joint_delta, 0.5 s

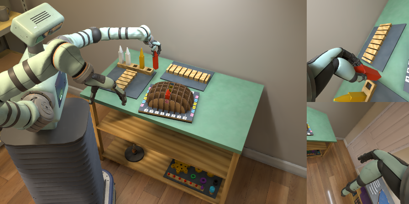R joints 39 140 -3 105 160 -87 45, 336 -352 601, 0 0 -100, 100 0 0, 81, tips 13 -10 103, 18 89 104, 3 90 105. L joints 37 69 -24 82 71 -87 78, 545 521 209, -2 -1 -100, -78 -62 2, 21, tips 10 -19 106, 18 -53 105, 4 -54 105. Torso joints 285. Base. Camera 442 -1022 1190, 4 74 -67, 100 -6 0

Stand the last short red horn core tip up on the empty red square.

R501500499500500500500500 L576453488483566515301485t501488498i499508498m499505499 B500500500
